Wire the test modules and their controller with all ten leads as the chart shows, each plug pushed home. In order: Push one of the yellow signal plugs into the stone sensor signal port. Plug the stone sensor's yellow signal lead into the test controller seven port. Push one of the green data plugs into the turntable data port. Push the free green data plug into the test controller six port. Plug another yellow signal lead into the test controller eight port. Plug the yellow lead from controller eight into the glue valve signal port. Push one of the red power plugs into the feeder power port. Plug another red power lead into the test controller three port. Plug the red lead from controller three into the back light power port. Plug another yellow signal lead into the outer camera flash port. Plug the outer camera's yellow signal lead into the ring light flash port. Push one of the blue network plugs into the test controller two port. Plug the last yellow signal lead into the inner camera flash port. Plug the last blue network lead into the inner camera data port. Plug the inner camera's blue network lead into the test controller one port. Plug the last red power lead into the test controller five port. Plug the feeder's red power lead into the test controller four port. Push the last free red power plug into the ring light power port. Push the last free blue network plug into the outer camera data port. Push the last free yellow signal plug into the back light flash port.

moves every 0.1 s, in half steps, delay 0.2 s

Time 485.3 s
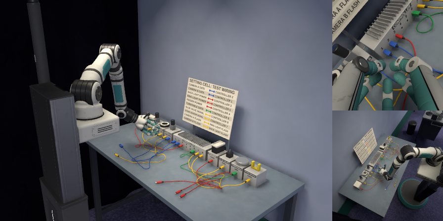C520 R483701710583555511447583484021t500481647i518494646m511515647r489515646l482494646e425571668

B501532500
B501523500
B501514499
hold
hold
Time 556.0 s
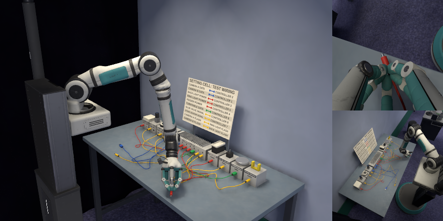C520 R508720573499577436501564577006t500490646i510496647m508508645r492508646l489496647e481574611

R481498520498542501500
R476498526498554501500
R477496528500560500500
R479496527500560500500
R479494527499562502500
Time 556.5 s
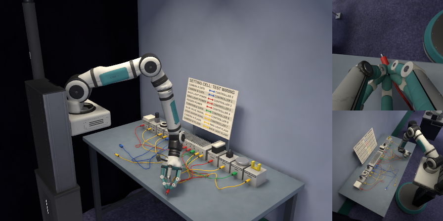C520 R504720578480576438523565572006t500490646i510496647m508508645r492508646l489496647e482576613

R481494529499562502500
R488492531501562502500
R491490534501562502500
R496486537501562502500
R499486540501560502500
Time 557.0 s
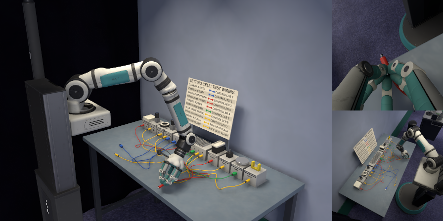C520 R498718586450575457557566549006t500490646i510496647m508508645r492508646l489496647e483581609

R500488542501560502500
R501490544500562500500
R506490546500562500500
R511488551500562500500
R515488558500562500500
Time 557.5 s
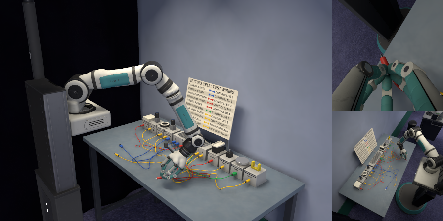C520 R498716598434574491574567511006t500490646i510496647m508508645r492508646l489496647e484583604

R518490561500562500500
R523492568502560499500
R525492576502558499500
R525494582500556500500m495495497
R525496584500550500500t500505497i491503494m494494496r506494495l509503494
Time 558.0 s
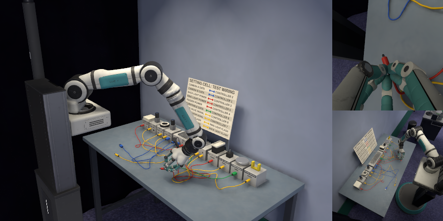C520 R503713615439574527568567470006t500490646i510496647m508509645r493508646l489496647e484583600

R527496584502544499500t500506497i490503494m494493496r506493495l510504494
R528496579501538498500t500507496i489504493m493492494r507492494l511504493
R523498564499528498500t500507496i488504493m492492494r508491493l512504493
R516498545500518500500t500508496i487504492m492491493l513505492
R507498523
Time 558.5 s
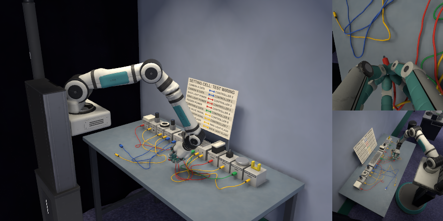C520 R512713638455574550549567445004t500491645i510497646m507508645r493508646l490496646e484581605

hold
Rt500498501i499500500m500502501r501501501l500501500
R498498499t500502499i495502497m497498498r504497498l505502497
Rt500506497i489504494m493493495r507492494l511504494
Rt500509495i486505491m491489492r509489491l515505491
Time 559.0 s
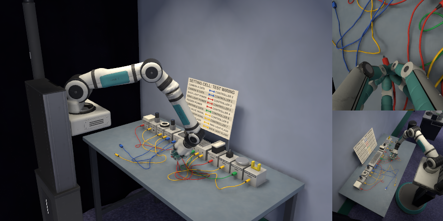C520 R514713644459574554544567441005t500491646i510497646m508509646r492508646l489496646e483581608

Rt500499501i499500500m500502501r501500500l501500500
Rm499500501
Rm498499501r502500501
hold
Rm497497499r503498499
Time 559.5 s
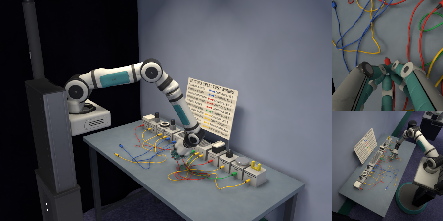C520 R514713644459574554544567441008t500489647i511497647m508510647r492510647l489496647e483581608

Rm496497498
Rm496496498r504498498
R493502496r504497498
R480518483499498498500r505497497
R477524480m496496497
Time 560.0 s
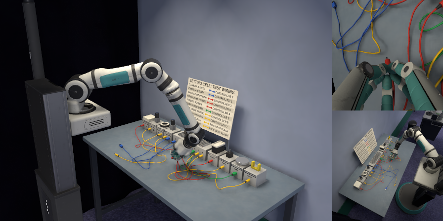C520 R514713644459574554544567441008t500489647i511496648m507510648r492509648l488496648e483581608

R486512488500498500500m496496497
Rr505497497
R498498501m495496496
R496500499r506497496
R481516485500498500500m495496496
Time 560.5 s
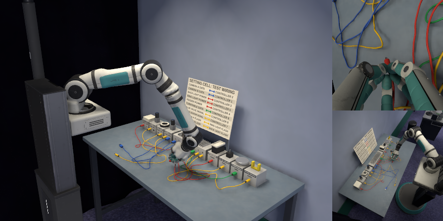C520 R511716641459574553545567441007t500489647i511496648m507509648r492509647l488496648e484582606

R466534470500496500500r507498496
R470542476m494496496
R488536489
R498530499m494495496
R498522501t500499499i500500499m495496496r507499497l501501499
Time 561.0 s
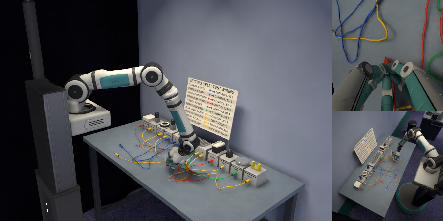C520 R506722637458574552546567442006t500489647i511496648m507509647r492508647l488496648e485586604

R498512501t500496499i503499499m497500497r504502497l497500499
R498504501t500493499i506499499m499504497r502506497l494499499
Rt500494500m500505498r501507498
Ri504499500m500505499r501507500
Rm500504499r500506500
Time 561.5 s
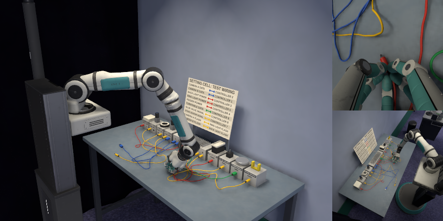C520 R506728637458574552546567442010t500485646i514495647m508510645r493510645l486495647e485591604

R498496499m500503500r499505501
R498480499m501502501r499504502
R499462498r498503503
R507456483m501500502r498500502
R514460464m501499502r498497501
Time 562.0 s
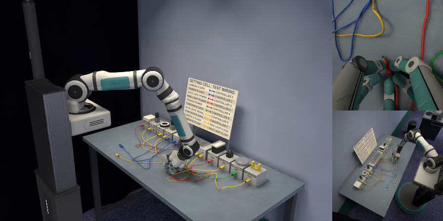C520 R506726637458574552546567442021t500481647i518494647m509516644r492517645l482494647e485589604

R520462456m501499501
R520464456
R512474471
hold
hold
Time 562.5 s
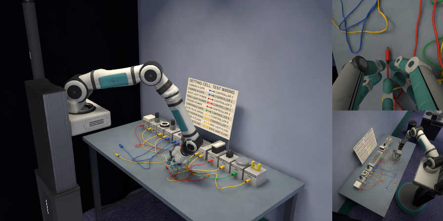C520 R510716629458574552546567442021t500481647i518494647m511515647r489516647l482494647e484582599

hold
hold
hold
R488508508499514498500t500499500i501500500m501501500r499501500l499499500
R479520515499530498500
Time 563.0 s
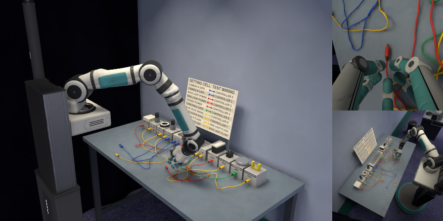C520 R511715628458574552546567442021t500481647i518494647m511515646r489515647l482494647e484581598

R474524516500538500500t500499500
R474524516498540501500t500499500l499500500
R474524516498540499500
R474524516499538498500
R472524517499538498500
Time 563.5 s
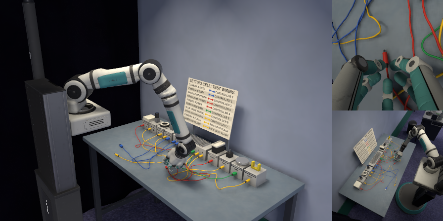C520 R507720631472575560530567432024t500480647i519494647m512516646r488516647l481494647e483580597

R474524516499536498500
R483522511500522500500
R493520506500508500500
R499514502
R499508502
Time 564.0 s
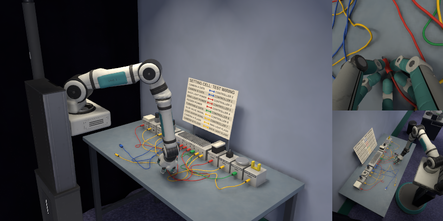C520 R501727636492575565509566425024t500480647i519494647m512516646r488516647l481494647e483580596

R499506502m501505502r499505502
Rt500502500i498500500m500504502r501504502l502501500
Rt500505500i495501500m498501502r502501502l505502500
R497506503t500505500m496498502
Rt500505500i495502500m499501502r503501502l505502500
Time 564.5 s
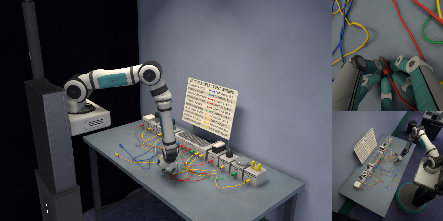C520 R502728636493575565508566425018t500480647i518494647m510512644r489511644l481494647e483582597

Rt500505500i495502500m498500502r502501502l505502500
Rt500502499i497501499m499502501r501503501l503501499
Rt500507496i492503495m495496498r504498498l509503495
Rt500511494i487505492m492492494r508493495l514505492
Rt500512494i486505492m491490493r509491494l515505491
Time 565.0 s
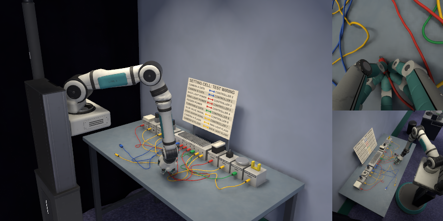C520 R502728636493575565508566425009t500485647i512495647m508508645r491508645l487495647e484582597

Ri487505492
Rm492491493
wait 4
R498498501
R498494501
R498484501
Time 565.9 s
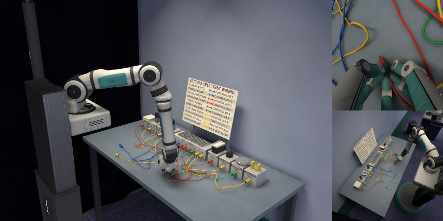C520 R502729636493575566508566425007t500487647i510496646m507507645r493508645l489496646e484582597

R498474501
R498462501
R498456499l509503494
R498468499
R498488501
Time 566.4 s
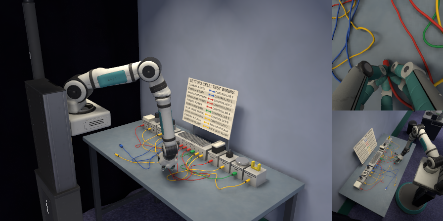C520 R502722636493575565508566425004t500491645i508498644m507507645r492507645l492498644e482577597

R498498501
hold
R498496499500498500500l510503494
R501486498500492500500
R506474500502482499500
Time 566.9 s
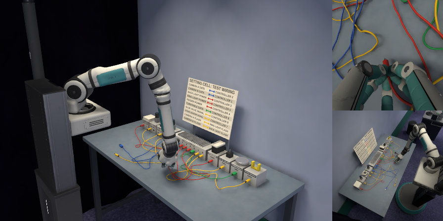C520 R501720636492575565509566425004t500490645i508498644m507507645r493508646l491498644e481574597

R512464505502470499500
R516462510502460501500
R521466521502456501500
R526472532500456500500
R524482532500466500500
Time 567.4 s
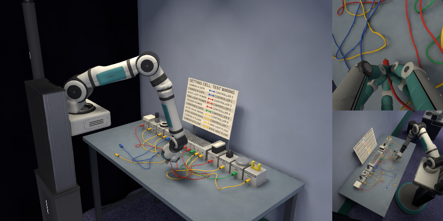C520 R504712637476574563526567431004t500490645i508498644m507507645r493508646l491498645e481571599

R516490526500476500500
R506496513500488500500
R501498504
hold
hold
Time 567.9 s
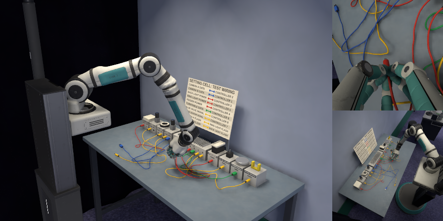C520 R509709643463575555542567438005t500490645i508498644m507508645r493508646l491498645e482574607

hold
B500505500
B499515500
B499528500
B498541500
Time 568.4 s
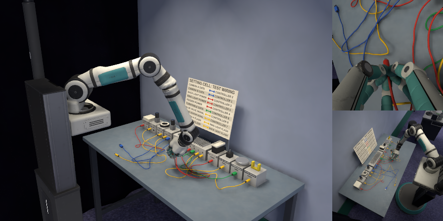C520 R508710644463574556541567438005t500490645i508498644m507508645r493508646l491498645e481574607

B498552500
B498558500
B498561500
B498562500
B498559500
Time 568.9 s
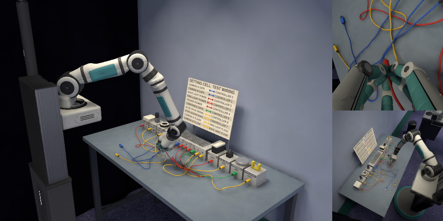C520 R491709664463575555542567438005t500490645i508498644m507508645r493508646l491498645e466574624

B498552500
B498542500
B498531500
B499518500
hold
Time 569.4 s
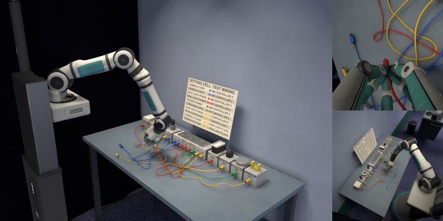C520 R473709685463575555542567438005t500490645i508498644m506508645r493508646l491498645e448574646

hold
hold
hold
hold
hold
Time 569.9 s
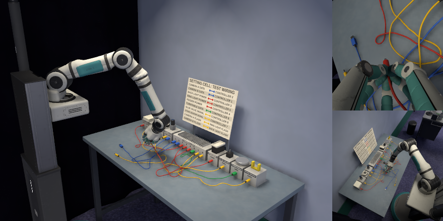C520 R472710686463574556541567438005t500490645i508498644m507508645r493508646l491498645e445574650

B500506500
B499517500
B499531500
B498544500
B498554500
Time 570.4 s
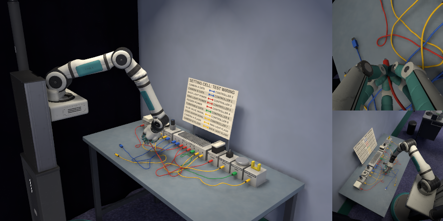C520 R469710689463574556541567438005t500490645i508498644m507508645r493508646l491498645e443574652

B498560500
B498562500
B497562499
B497559499
B498552500
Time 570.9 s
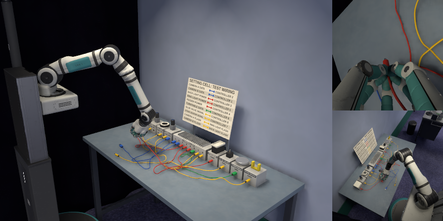C520 R449709713463574555541567438005t500490645i508498644m506509645r493508646l491498645e424574674

B498542500
B499531500
B499518500
hold
hold
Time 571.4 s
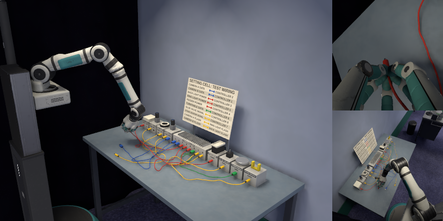C520 R434709731463575555542567438005t500490645i508498644m507508645r493508646l491498644e408574693

hold
hold
hold
hold
hold
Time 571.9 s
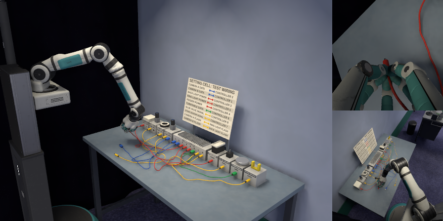C520 R434709730463574556541567438005t500490645i508498644m506508645r493508646l491498644e407574694

hold
R498522501505512503500
R499546504510524505500
R501558504512530507500
R503554503512530505500
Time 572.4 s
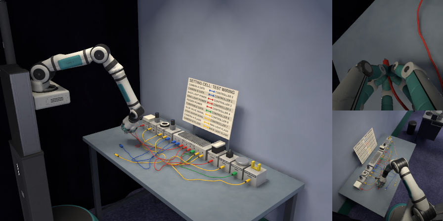C520 R434713731465573559537569437005t500490645i508498644m507508645r493508646l491498645e407576693

R499548502509520503500
R498538501
R498526499
R498518501499500498500t500507496i490502494
Rt500503497i494501496m495494495r505495495l506501496
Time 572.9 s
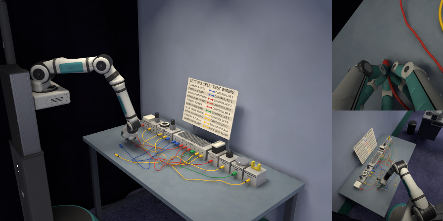C520 R435725732473566570523575438004t500490645i508498644m507508645r493508646l491498644e410590689

R498502501t500497500i503498500m500501499r500502499l498498500
Rt500492501i509496502m504506501r497506501l492497502
Rm504507501r496507501l492497502
hold
R498496499t500498501i503499501
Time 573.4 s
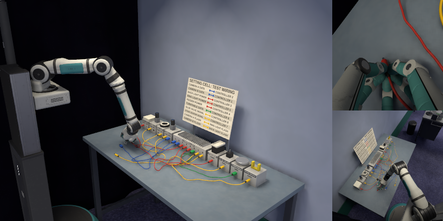C520 R435728732473567570524575438013t500485646i513496645m509511646r491511646l487496645e411592689

R498480499m502504502r498504502
R499462496
R503456476495500497500m500501501r500501501
R505458455488500495500m500499500r501499500
R506460444486500496500
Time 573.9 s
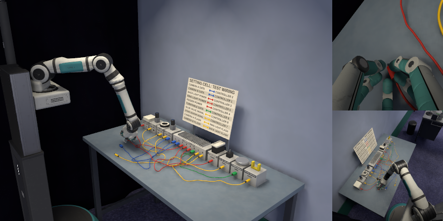C520 R435722731474567569524574437023t500481647i517494646m511516647r488516647l483495646e410588689

R507464446488500495500
R505478467
R501490489
R498498499498498501500
hold
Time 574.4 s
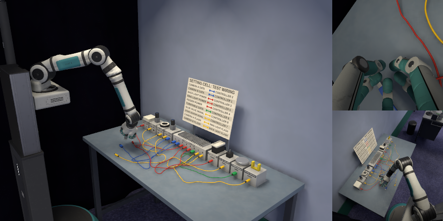C520 R437715720477574563527567431022t500481647i517494646m511515647r489515647l483495646e407577684

hold
R521498485500492500500
R545498470500484500500
R556500462500480500500
R556500462500480500500
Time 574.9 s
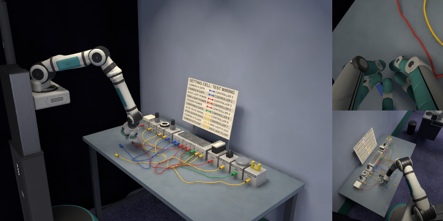C520 R440715717474574561530567432021t500481647i517494646m511515647r489515647l483495646e408578683

R554498463500480500500
R550496466500480500500
R529498479
R508498493
hold
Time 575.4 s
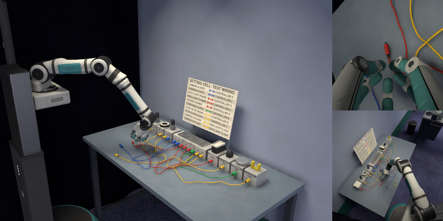C520 R454715708463574556541567438021t500481647i517494646m511515647r489515647l483495646e410591680

hold
hold
hold
R498498501
R499498502
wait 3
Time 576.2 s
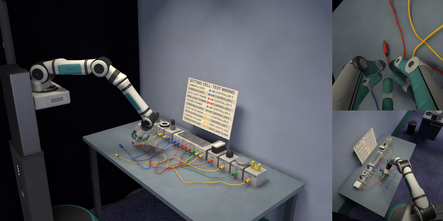C520 R455715707463574556541567438021t500481647i517494646m511515647r489515647l483495646e410592680

R485512513499512498500t500499499i502500500m500501499r499501499l498499500
R473526527498524499500
R465532536498528499500t500499500r499501500
R467532535498530499500m501501500
R466532533497530497500
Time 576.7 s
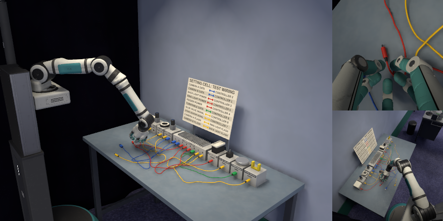C520 R452719711469575559534566433023t500480646i519494646m511516646r489516646l481494646e410590681

R469530530497528497500
R477528521498518499500
R490522509
R497514503
R498508501
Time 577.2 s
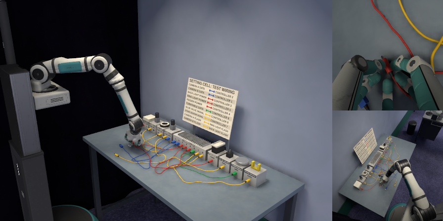C520 R445727719483577562520564426024t500480647i519494646m512516646r488516646l481494646e410588683

Rm500503502r500504501
R497506503t500502500i499500500r501503501l501500500
Rt500505500i495501500m498501502r503500502l505501500
Rt500505500i492502500m497498502l508503500
Rt500505500i495501500m498500502r503500502l505502500
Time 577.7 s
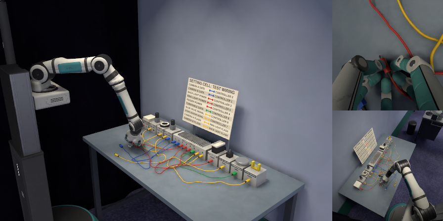C520 R446728719484577562520564426018t500481647i519494646m511512644r489511645l481494646e410589684

Rt500505500i495502500m497500502r500504501l505502500
Rt500502499i497501498m498501500r503501500l503501498
Rt500505497i491503495m495496497r506496497l509503495
Rt500508495i487505492m492492493r509491494l513505492
Rt500509495i486505492m491491493r510490493l514505492
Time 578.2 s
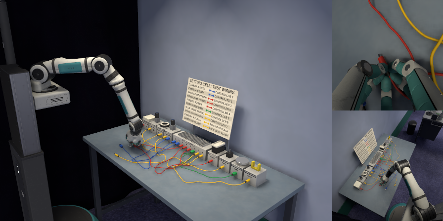C520 R446728719484577562520564426008t500488646i512495647m509508646r491509645l488496647e410589684

Rt500504498i492503496m494496497r506495497l507503496
Rt500498502i501501501m500504502r499504502l499500501
Rt500499501i500501500m499502501r501502501l500501500
R496502499t500504498i494503496m495497497r504497497l506503496
Ri492504495m494496496r505495497l508504495
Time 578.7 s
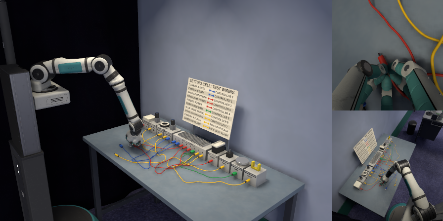C520 R446728719484577562520564426007t500488646i512495647m508508646r492508645l489495647e410589684

hold
hold
R496500501t500499501i500501501m500504502r500503502l500501501
R496498501t500501500i498502499m498501500r502501500l501501499
R496492501t500505498i493503496m494497497r505496497l507503496
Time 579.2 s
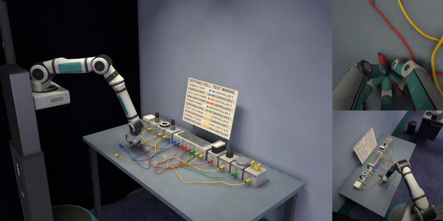C520 R445729719484577562520564426006t500489646i511495646m508507645r493507645l489496646e410589684

R498484501t500506497i491504495m494496496
R498474501
R498462499i493503496m494495496l507503496
R498456499t500499500i500501500m499501500r501501500l500501500
R498468501t500503498i495502497m495497497r504496497l505502497
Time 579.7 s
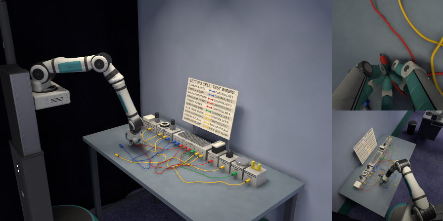C520 R445725719484577562520564426006t500490646i511496646m508508646r493508646l490496646e410587684

R498486501t500505497i492503495m494495496r505494496l507502496
Rr505494496
Ri493503496
Rt500504498
hold
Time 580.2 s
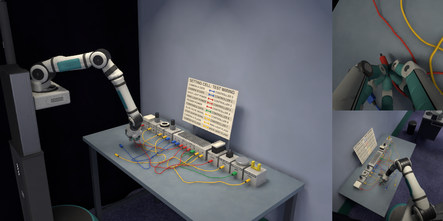C520 R445720719483577562520564426006t500490645i510496646m508509646r493509646l490497646e409581684

R495494506500502500500
R494486516502508501500
R497474532504518501500
R498466549506528500500
R508466554508538500500
R523474548508548500500
